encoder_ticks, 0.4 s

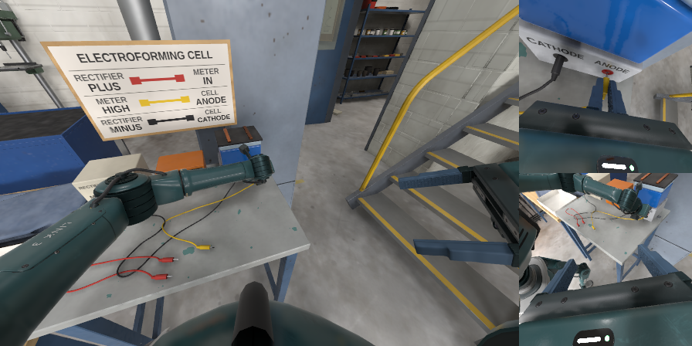R joints -5 51 50 142 -61 90 -21, 275 -241 281, 37 77 -52, 92 -40 7, 110. L joints 74 6 -90 69 -149 71 95, 644 3 50, 71 8 -70, 28 -95 17, 10. Torso joints 409. Base. Camera 114 -2 488, 78 -2 -63, -3 -100 0
1990,2633,2616,3665,1358,3076,1812,110,2892,2120,1020,2834,351,2855,3130,10,409,0,0,2048

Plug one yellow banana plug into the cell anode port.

1991,2635,2613,3664,1356,3075,1811,110,2894,2116,1023,2804,356,2834,3113,0,409,0,0,2048
